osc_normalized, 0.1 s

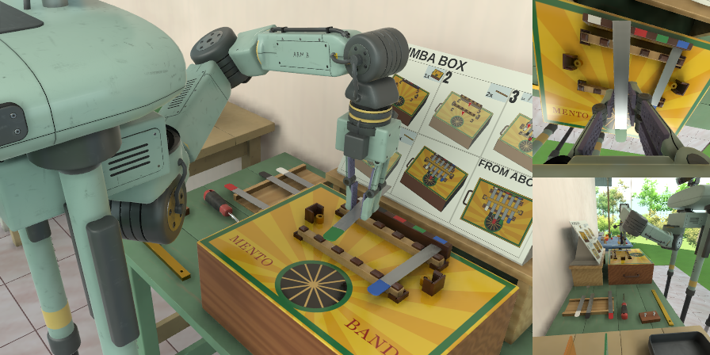R 529 -172 262, -1 0 -100, 23 -97 0, 21. Base. Camera -74 -634 737, 57 66 -50, 76 -65 0

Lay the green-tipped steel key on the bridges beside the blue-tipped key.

[-0.011, -0.090, -0.067, -0.003, -0.001, -0.089, 0.99, 0.000, 0.000, 0.000]
